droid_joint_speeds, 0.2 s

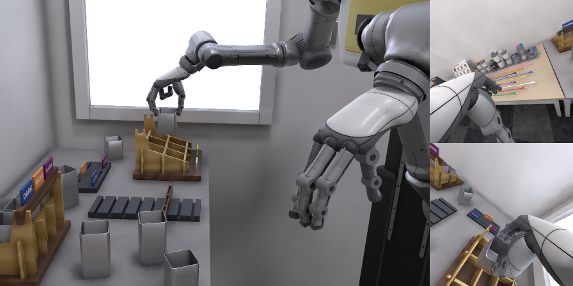R joints -42 41 29 120 34 -57 26, 247 -681 213, -3 -4 -100, 84 -54 0, 52, tips 13 17 134, 26 85 136, 7 85 135, -12 46 60. L joints 7 -2 -17 144 -12 -115 11, 445 199 322, 0 0 -100, -100 0 0, 104, tips 9 10 133, 25 -112 135, 6 -113 135, -11 -113 131. Torso joints 874. Base. Camera 852 540 560, -51 -80 -31, -85 53 4

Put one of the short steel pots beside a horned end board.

[-0.29, 0.05, 0.16, -0.25, 0.06, 0.30, -0.36, 0.64, 0.000, 0.000, 0.000, 0.000, 0.000, 0.000, 0.000, 0.000, 0.000, 0.000, 0.000, 0.000, 0.00, 0.00, 0.00, 0.00, 0.00, 0.00, 0.00, 0.00, 0.000, 0.000, 0.000, 0.000, 0.000, 0.000, 0.000, 0.000, 0.000, 0.000, 0.000, 0.000, 0.000, 0.000, 0.000, 0.00]
